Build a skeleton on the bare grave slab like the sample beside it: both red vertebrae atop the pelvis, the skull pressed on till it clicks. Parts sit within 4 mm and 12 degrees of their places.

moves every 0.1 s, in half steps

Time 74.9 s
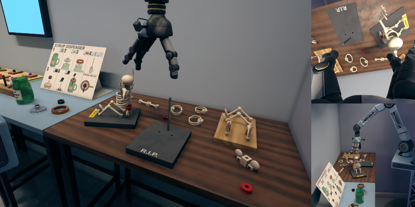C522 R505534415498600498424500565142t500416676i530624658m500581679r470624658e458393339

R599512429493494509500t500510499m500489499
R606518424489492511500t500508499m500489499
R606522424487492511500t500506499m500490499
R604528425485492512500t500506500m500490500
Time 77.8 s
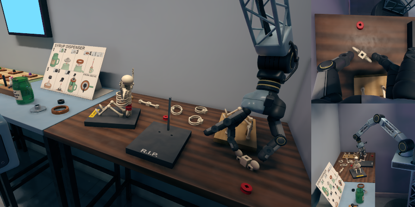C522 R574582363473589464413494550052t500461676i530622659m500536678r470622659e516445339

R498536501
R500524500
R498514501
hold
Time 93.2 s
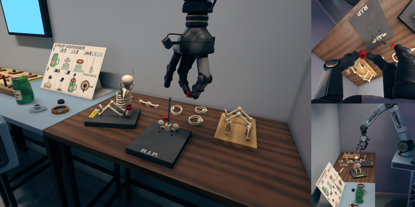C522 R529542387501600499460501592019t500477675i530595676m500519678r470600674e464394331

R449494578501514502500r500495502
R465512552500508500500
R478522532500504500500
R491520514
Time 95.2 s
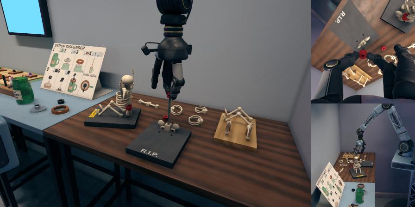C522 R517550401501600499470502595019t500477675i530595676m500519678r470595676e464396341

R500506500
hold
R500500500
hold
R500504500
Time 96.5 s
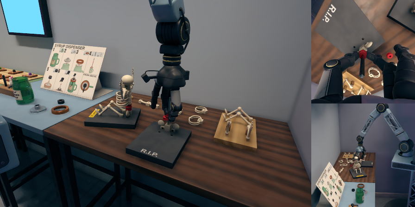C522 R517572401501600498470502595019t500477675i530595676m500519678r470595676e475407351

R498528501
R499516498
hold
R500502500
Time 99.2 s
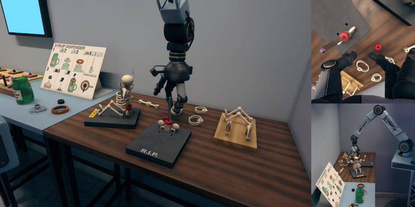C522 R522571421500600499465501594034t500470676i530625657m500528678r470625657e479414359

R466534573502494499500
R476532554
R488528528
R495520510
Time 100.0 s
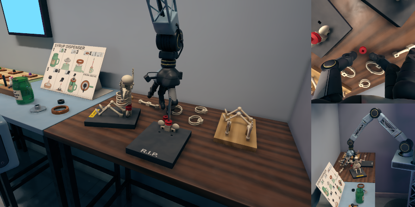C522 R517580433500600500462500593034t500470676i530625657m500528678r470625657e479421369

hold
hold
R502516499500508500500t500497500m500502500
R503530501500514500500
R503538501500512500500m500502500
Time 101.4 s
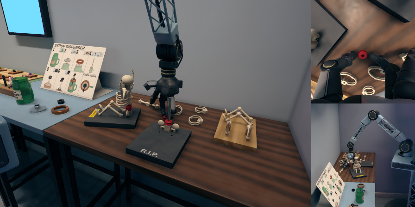C522 R517589434500600500470500596034t500470676i530625657m500527678r470625657e481426374

Rt500504500m500495500
Rt500504500m500495500
Rt500504500m500495500
Rt500504500m500495500
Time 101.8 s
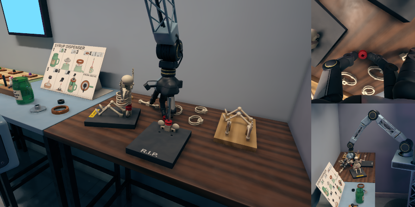C522 R517589434500600500470500595025t500474676i530625657m500522678r470625657e481426374

Rt500504500m500495500
Rt500503499m500495498
Rt500511496i500497503m500482493r500496503
Rt500519492i500493506m500471486r500493506
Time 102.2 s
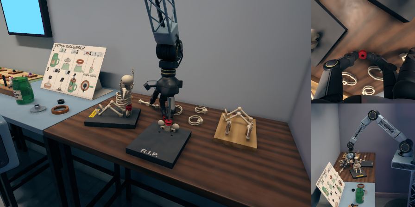C522 R517589434500600500470500595020t500476675i530624658m500519678r470623659e481426374

Rt500522491i500491508m500468484r500493506
R500490500t500522491i500492507m500468484r500492506
R501474497i500492506r500492506
R502446493i500492506r500492506
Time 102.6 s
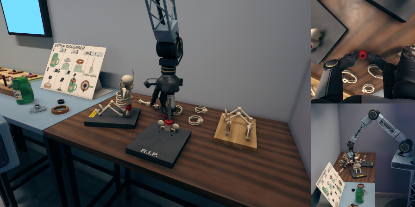C522 R517585434500600500470500595019t500477675i530612667m500519677r470613666e481425373

R502416482i500494504r500492505
R504394466501508502500r500492505
R505388447501520502500r500492505
R507390431498530501500i500497502r500492505
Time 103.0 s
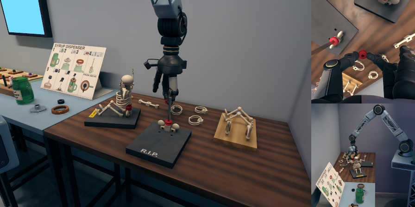C522 R518564425500600501479499598019t500477675i530608670m500519677r470604672e474411361

R510398421498536501500i500496503r500493504
R509410419499534503500
R511426423497528503500i500499500r500498501
R508452437497520503500i500502498r500499500
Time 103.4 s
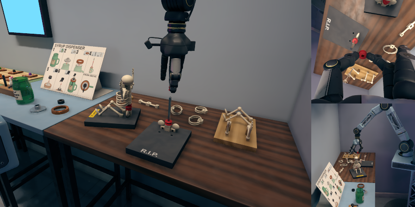C522 R520546409499600500501500600019t500477675i530604673m500519677r470599675e464398347

R504484455498512501500
R504506473498506501500r500498500
R503512486r500497501
R501508497
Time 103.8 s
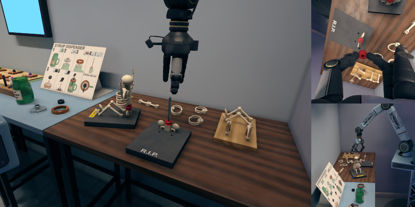C522 R520546404499600500505501600019t500477675i530602674m500519677r470596675e463396343

R500504500
hold
R500500500
hold
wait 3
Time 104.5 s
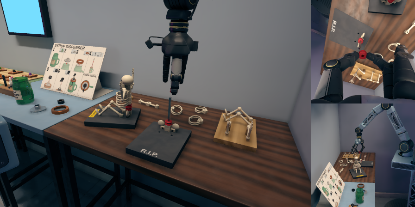C522 R520546404499600499505501600019t500477675i530602674m500519677r470595676e463397344

R490502491502498499500
R483504483502496499500
R483508483503496497500
R492512490503496497500
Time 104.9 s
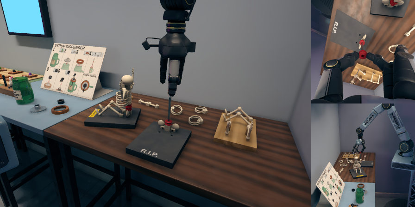C522 R518547402500600501503499600019t500477675i530602674m500519677r470595676e462395342

R496514495
R499514498
R500512500
R500510500
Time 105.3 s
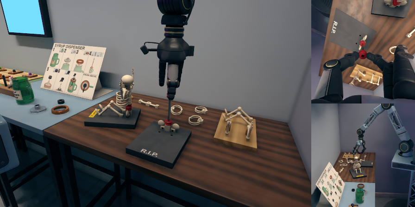C522 R517550401500600501502499600019t500477675i530602674m500519677r470595676e462396342

R500506500
hold
hold
hold
R500524500
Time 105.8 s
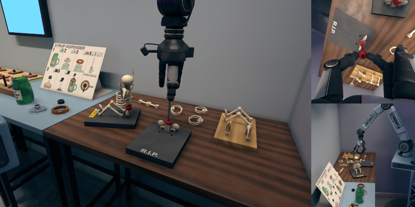C522 R517551401501600501502499600019t500477675i530602674m500519677r470595676e463396343

R500548500
R500568500
R500574500
R497570499500500500500
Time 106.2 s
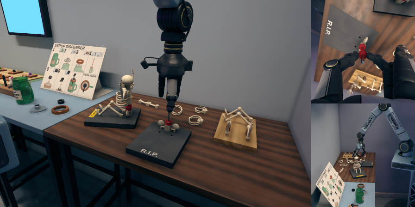C522 R517564401500600501502499600019t500477675i530602674m500519677r470595676e469402348

R500560500
R500540500
R500522500
hold
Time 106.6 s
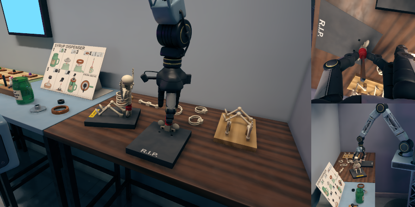C522 R517573401500600501502499600019t500477675i530602674m500519677r470595676e474407353

R500502500
R500500500
hold
Rt500516494i500505497m500475489
Rt500505498i500502499m500491497
Rt500499500i500501500m500500501
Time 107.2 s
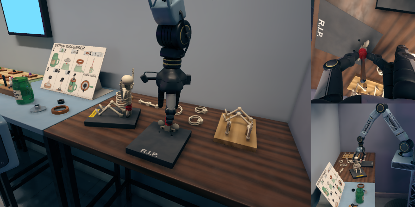C522 R517573401500600501502499600019t500477675i530602674m500519677r470595676e474407353

Ri500499500m500501500
Rt500499500
Ri500498501m500500499
Rt500497500i500501500m500504500r500505497
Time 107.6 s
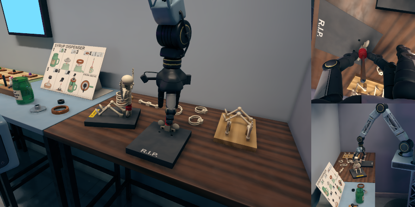C522 R517573401500600501502499600023t500475675i530601674m500521678r470595676e474407353

Rt500495500m500505500
Ri500503499m500505500r500505498
Rt500498500i500511492r500511494
R500498500i500513491r500517490
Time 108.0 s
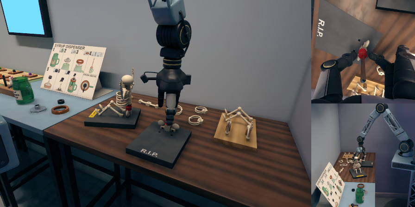C522 R517573401500600501502499600032t500470675i530604673m500526678r470602673e474407353

R500488500i500518487r500518488
R506476500r500514490
R532470505500502500500i500509493r500509492
R561474513500506500500i500505496r500506495
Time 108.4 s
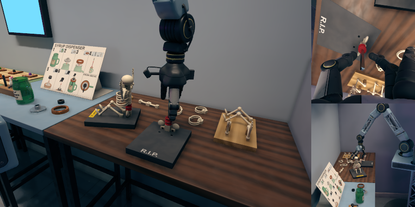C522 R521568402501600501503499600033t500470675i530619662m500527678r470621660e473405351

R593484519499512498500t500500501i500505496
R612490523499516496500i500505496
R619494524500520494500
R621498524500524494500
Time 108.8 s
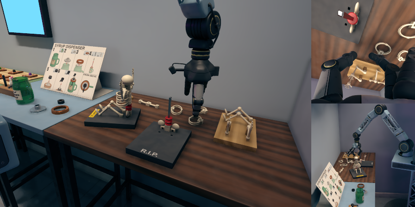C522 R545567406503600500516499599033t500470676i530624658m500527678r470624657e481412353

R621498524500524494500
R621498524499524492500
R621498524497524493500
R621498524497522493500
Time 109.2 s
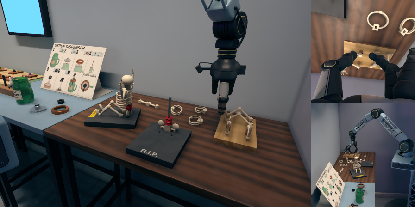C522 R567566411506600498531500595033t500470676i530624657m500527678r470624657e490423359

R615500524500518494500
R605502521500516494500
R586506518500510496500
R566512515500506496500
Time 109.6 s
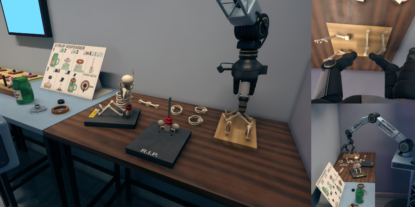C522 R591567415508600496542500591033t500470676i530625657m500527678r470624657e499438364

R539516506
R516516502499502498500
R503512501
hold
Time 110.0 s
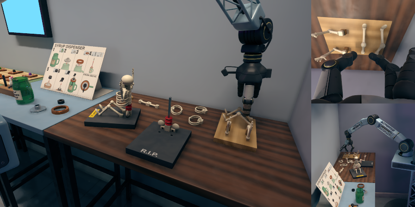C522 R594570416509599495543500590033t500470676i530625657m500527678r470624657e502443366

hold
hold
hold
R500518500t500502500m500499501
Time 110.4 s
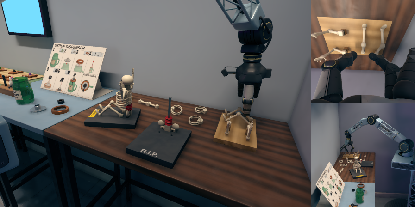C522 R594570416510599495543500590033t500470676i530625657m500527678r470624657e502443366

R502536499m500499500
R502546499t500507498i500497502m500491498r500498502
R502542499t500502500i500500499m500498500r500501500
R500530500502500499500t500505498i500499500m500493498r500499500
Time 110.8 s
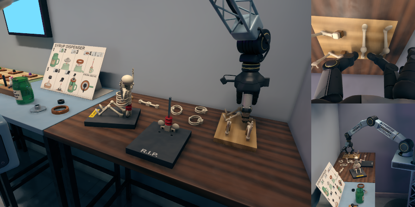C522 R595579416509599495543500590024t500474675i530623658m500522677r470624657e504448367

R499520498t500512496i500496504m500484494r500496503
R500508500t500500501i500501499m500502501r500501499
R500502500i500502499r500503497
Rt500494502r500503497
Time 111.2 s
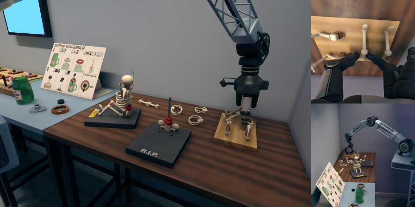C522 R595581416510599496543500590021t500477675i530624657m500521678r470620661e505449367

Rr500505496
Rt500498500m500501500
Rr500508493
Rr500505496
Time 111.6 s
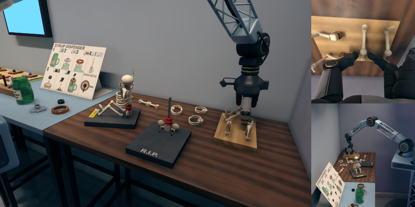C522 R595581416510599496543500590025t500474676i530625657m500523678r470623658e505449367

hold
hold
Rt500504500m500496500
Rt500505500m500495500
hold
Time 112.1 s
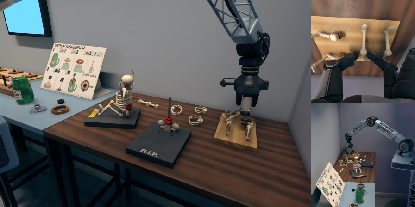C522 R595581416510599496543500590023t500476676i530625657m500522678r470625657e505449367

Rt500505500m500495500
Rt500505500m500495500
Rm500495500
Rt500505500m500495500
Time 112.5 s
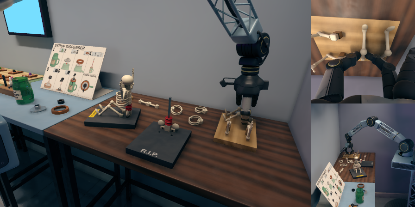C522 R595581416510599496543500590011t500481676i530625657m500516678r470625657e505449367

Rt500505500m500495500
Rt500501500m500499500
Rt500508496i500498502m500486493r500496503
Rt500516492i500494505m500473486r500493506
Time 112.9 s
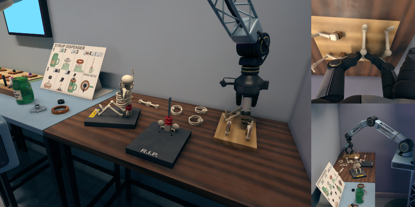C522 R595581416510599496543500590006t500484676i530624658m500513678r470623658e505449367

Rt500521489i500491508m500467481r500493506
R498492501i500491507r500492506
R498480501t500521490i500492506r500492506
R492462497500498500500i500492506m500468483r500492506
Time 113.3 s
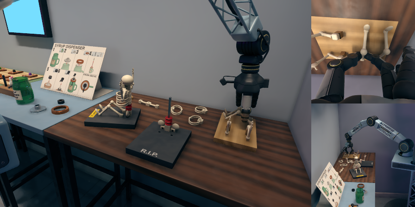C522 R595579416510599496543500590004t500485675i530615665m500512677r470615665e504448367

R482446492500494500500i500492505r500492505
R461430483500486500500i500492505r500492505
R437422475500478500500r500492505
R419418467500468500500i500494504r500492505
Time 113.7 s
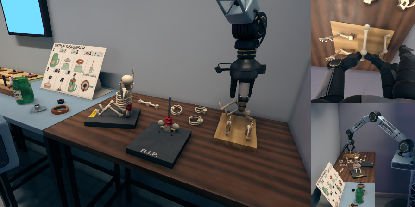C522 R587566413510599497534499594004t500485675i530606671m500512677r470606671e498434362

R412420466498460501500i500494503r500492504
R409422465499454503500
R408422463499450503500
R406426462499446503500i500497501r500496501
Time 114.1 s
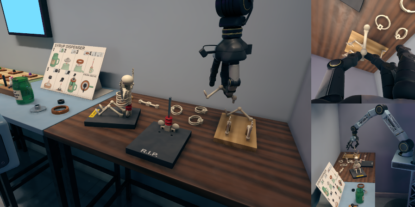C522 R566547405511599501498499600004t500485675i530600674m500512677r470597675e485413349

R404438462498444501500i500496502
R401460461499444503500
R400488459499446503500
R398516458499446503500
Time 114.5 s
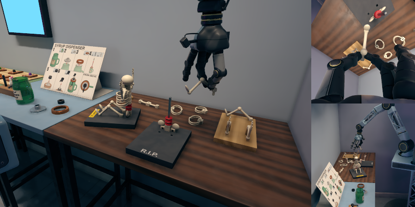C522 R545541397510599505459499591004t500485675i530596676m500512677r470594676e472399335

R397542461499442503500
R397558461499442503500
R397566461499446503500
R398566465501450502500
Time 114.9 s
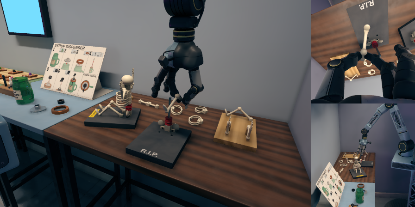C522 R523553389506599508426499567004t500485675i530596676m500512677r470594676e468395329

R402564474501456502500
R414558493500464500500
R433546522498474501500
R455536539499482503500
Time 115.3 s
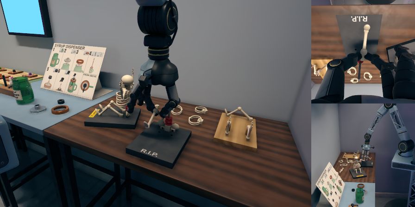C522 R508563388505599509413499549004t500485675i530596676m500512677r470594676e469396331

R475530540499488503500
R488522528
R494514517500496500500
R498508507502498499500
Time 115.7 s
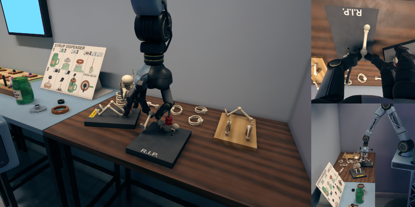C522 R504568395503600509410499543004t500485675i530596676m500512677r470594676e472399337

hold
hold
hold
hold
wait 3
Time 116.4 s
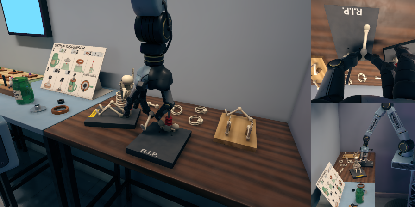C522 R504569395503599510410499543004t500485675i530596676m500512677r470594676e472400337

R506510489497494497500
R513522478493490494500
R510528481493490494500
R505528490496494495500
